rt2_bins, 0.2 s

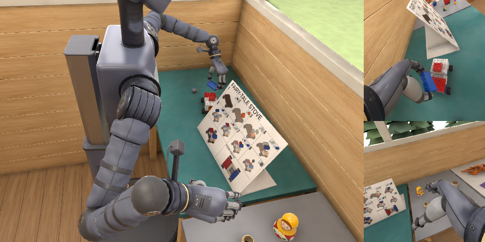R 259 -441 1143, 30 64 -71, 90 -43 0, 96, tips 15 -12 123, 21 106 124, 4 106 125, -13 107 122, -28 104 102. L 434 378 901, -15 -9 -99, -53 85 0, 57, tips 15 -11 124, 23 -83 125, 6 -83 125, -10 -43 56, -22 -42 51. Base. Camera 113 -822 1723, 10 74 -67, 99 -9 5

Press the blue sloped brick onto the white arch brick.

0 128 128 128 128 128 128 0 128 128 128 128 128 128 128 128 128 128 128 128 128 128 128 127 121 131 128 128 157 142 128 128 128 128 128 128 128 128 128 128 128 128 128 128 128 128 128 128
